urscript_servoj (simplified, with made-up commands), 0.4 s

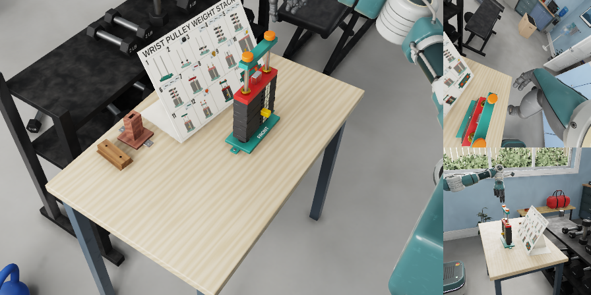R joints 101 46 -88 61 55 -116 106, 608 -449 404, 1 0 -100, -24 -97 0, 44, tips 15 17 125, 24 76 126, 6 77 125, -10 40 66, -21 39 59. Torso joints 729. Base. Camera 125 535 1108, 38 -55 -75, -83 -56 0
servoj([1.7557, 0.8108, -1.5382, 1.0578, 0.9622, -2.0204, 1.8534])
rq_move(137)
set_thumb([0.015, 0.017, 0.125])
set_index([0.024, 0.076, 0.126])
set_middle([0.006, 0.077, 0.125])
set_ring([-0.010, 0.040, 0.066])
set_little([-0.021, 0.039, 0.059])
set_torso([0.729])
set_base([0.000, 0.000, 0.0000])

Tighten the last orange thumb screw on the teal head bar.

servoj([1.8546, 0.8496, -1.6671, 1.1295, 1.0675, -2.0235, 1.8935])
rq_move(138)
set_middle([0.006, 0.076, 0.125])
set_ring([-0.010, 0.041, 0.066])
